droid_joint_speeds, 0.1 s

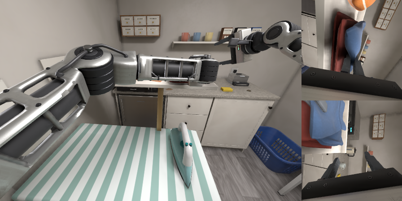R joints 98 24 -69 47 92 -43 -112, 749 -146 1326, 81 49 -32, 19 30 93, 77. L joints 108 0 -104 67 35 -68 2, 679 -31 1255, 97 9 -23, 23 5 97, 9. Torso joints 484. Base. Head 14 29. Camera 128 22 1384, 85 22 -48, 25 -97 0

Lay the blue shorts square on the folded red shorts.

[0.39, -0.30, -0.10, -0.40, -0.03, -0.71, -0.33, 0.39, 0.00, 0.00, 0.00, 0.01, 0.00, 0.00, 0.00, 0.95, 0.000, 0.000, 0.000, 0.00, 0.00, 0.00]
